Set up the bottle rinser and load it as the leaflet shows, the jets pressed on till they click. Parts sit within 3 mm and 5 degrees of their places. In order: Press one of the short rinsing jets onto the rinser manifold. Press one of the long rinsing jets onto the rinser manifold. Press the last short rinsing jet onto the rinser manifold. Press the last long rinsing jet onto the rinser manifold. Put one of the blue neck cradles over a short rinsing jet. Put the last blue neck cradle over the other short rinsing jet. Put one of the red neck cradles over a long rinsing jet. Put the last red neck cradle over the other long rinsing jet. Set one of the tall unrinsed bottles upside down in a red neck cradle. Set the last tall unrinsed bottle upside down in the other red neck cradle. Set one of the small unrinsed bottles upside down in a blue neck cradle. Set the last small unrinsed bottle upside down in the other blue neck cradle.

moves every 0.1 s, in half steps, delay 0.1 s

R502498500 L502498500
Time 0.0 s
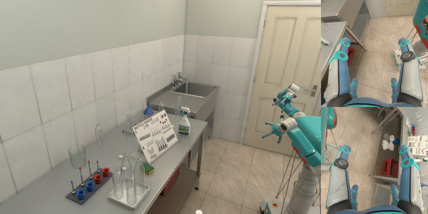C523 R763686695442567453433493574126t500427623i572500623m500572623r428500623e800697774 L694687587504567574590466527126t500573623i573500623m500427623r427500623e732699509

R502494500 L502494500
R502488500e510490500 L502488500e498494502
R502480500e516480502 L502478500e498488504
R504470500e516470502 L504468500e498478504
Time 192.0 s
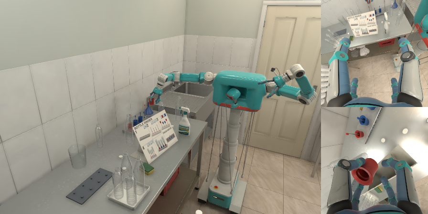C523 R486675699465594498572525435053t500464623i530500622m500530622r463500623e534638764 L676617607431567528505466594126t500573623i573500623m500427623r427500623e757631618

Rt500504499i499500500m500499500r506501499 B471500498
Rt500507498i495500499m500495499r510501498 B478500498
Rt500509498i492500498m500492498r513501497 B485501497
Rt500507498i495500498m500495498r512501497 B491500498
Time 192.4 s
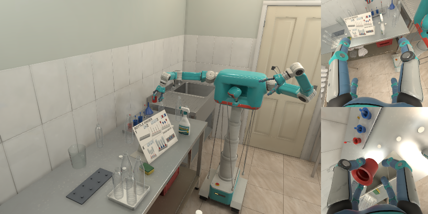C523 R493675711465594498572525435051t500465623i529500622m500529622r463500623e540638776 L682617619431567528505466594126t500573623i573500623m500427623r427500623e763631629

Rt500504499i501500500m500501500r508501498
Rt500503499i505500501m500505501r506501499
Rt500502500i506500502m500506502r505501500
Rr505501499
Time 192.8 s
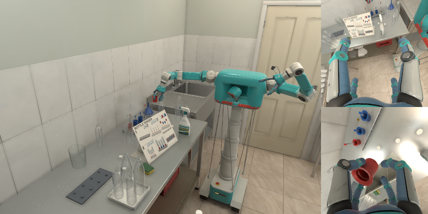C523 R493675713465594498571525435052t500464623i529500622m500529622r463500623e541638778 L682617620431567529506466594126t500573623i573500623m500427623r427500623e764631631

Rt500506499i497500499m500497499r510501498
Rt500509498i493500498m500493498r513501497
Rr512501497
Rt500506499i498500500m500498500r510501498
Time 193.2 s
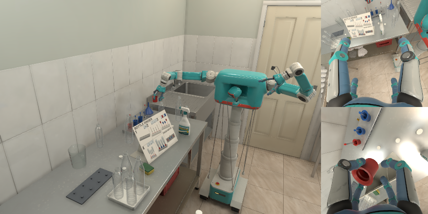C523 R493675713465594498571525435050t500465623i528500621m500528621r463500623e541638778 L682617620431567529506466594126t500573623i573500623m500427623r427500623e764631631

Rt500504499i503500501m500503501r508501499
Rt500503499i506500501m500506501r506501499
R501500503t500502500i506500501m500506501r505501499 L501500503
R501514503t500502500i505500501m500505501r504501499e501526498 L501514503e496522498
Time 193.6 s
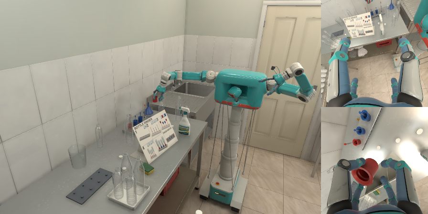C523 R493675713465594498571525435052t500464623i529500622m500529622r463500623e541638778 L682617620431567529506466594126t500573623i573500623m500427623r427500623e764631631

R502530501t500505499i499500500m500499500r507501498e500550496 L502532501e494540498
R502542501t500509498i493500498m500493498r512501497e500562496 L500542500e494550498
R500540500t500512497i489500497m500489497r516500496e499556497 L500540500e496548498
R501530503t500510498i492500498m500492498r515500497e499548497 L501530503e496540498
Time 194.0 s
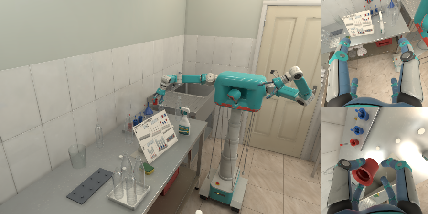C523 R493683713465594498571525435049t500465623i528500621m500528621r463500623e541646778 L682624620431567529505466594126t500573623i573500623m500427623r427500623e763638631

R501514503t500505499i501500500m500501500r510500498e499534497 L502514505e497524497
Rt500503500i506500502m500506502r507500499
Rt500502499i508500502m500508502r505501499
Rt500502500i507500502m500507502r504501500
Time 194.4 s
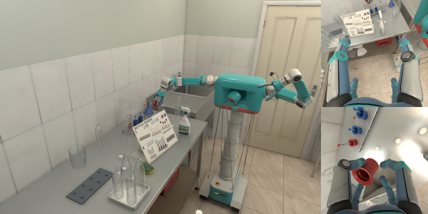C523 R493686713465594498571525435049t500464623i527500621m500527621r463500623e541653777 L682627620431567529506466594126t500573623i573500623m500427623r427500623e762643630

Rt500502500i505500501m500505501r503500500
R501496503t500504499i501500500m500501500r506500499
R499482508500502500500t500507499i496500499m500496499r510500498 L502498501
R496462516500506500500t500507498i494500498m500494498r512500497
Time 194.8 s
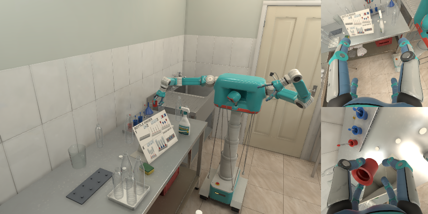C523 R493686713465594498571525435054t500464623i531500622m500532622r463500623e541653777 L682628620431567529506466594126t500573623i573500623m500427623r427500623e762643630

R486444533498512499500m500496499r511500498
R475434555497516501500t500504499i501500500m500500501r508500498
R466434570499518502500t500503500i504500501m500504501r506500499
R464440582499520502500t500502500i505500502m500505501r504500499
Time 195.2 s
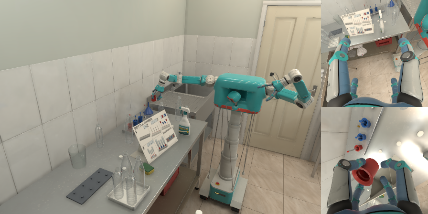C523 R490676719464593500566525429049t500465623i527500621m500527621r463500623e541648780 L682628620431567529506466594126t500573623i573500623m500427623r427500623e762643630

R461450588497522501500t500502500i505500502
R460462592500522500500t500503499i502500500m500502500
R456476594500522500500t500505499i497500499m500498500r508500499
R456490596499522502500t500508498i494500498m500494499r511500498
